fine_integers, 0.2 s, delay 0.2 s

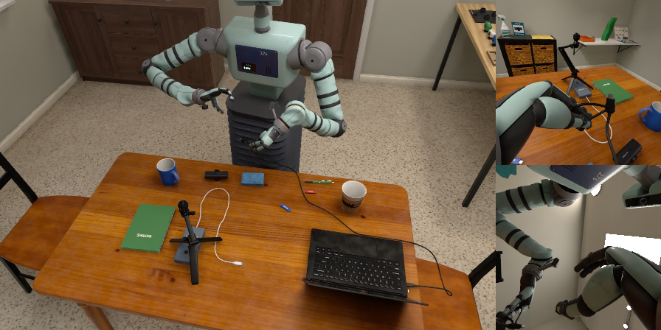R 337 -35 321, 48 85 -24, -48 48 73, 52, tips 13 7 105, 18 72 105, 3 72 105. L 431 112 230, 7 -75 -66, -99 -13 4, 0, tips 14 -35 106, 21 -40 105, 4 -36 104. Base. Camera 1402 538 1151, -65 -30 -69, -39 92 -4
33691,-3477,32144,-2100,20257,12970,5179,1266,735,10455,1765,7160,10539,336,7188,10536,43139,11231,23042,18399,-15910,8024,0,1377,-3453,10594,2086,-3973,10479,385,-3566,10390,0,0,0

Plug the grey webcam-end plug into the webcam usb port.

33681,-3477,32147,-2100,20264,12963,5207,1279,725,10461,1763,7197,10539,360,7252,10538,42060,10410,27048,15939,-15801,9230,0,1419,-5397,9888,1666,-2868,9940,354,-3405,10287,-1,4,0
